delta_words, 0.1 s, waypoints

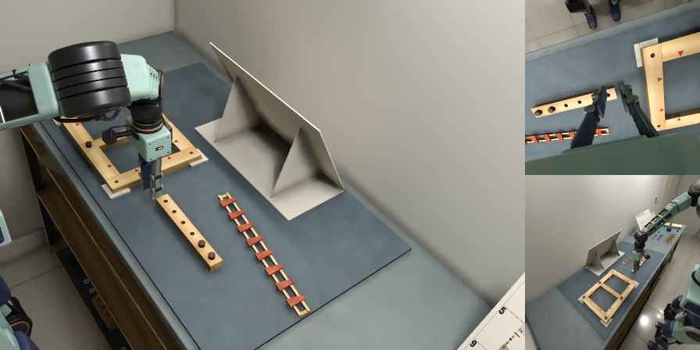R -169 895 898, 0 100 1, -61 -1 80, 28. Base. Camera 974, 7 68 73, 99 -10 0

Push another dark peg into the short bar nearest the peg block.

R right 62 near 62 tipnear 1 tipright 1 B501500500
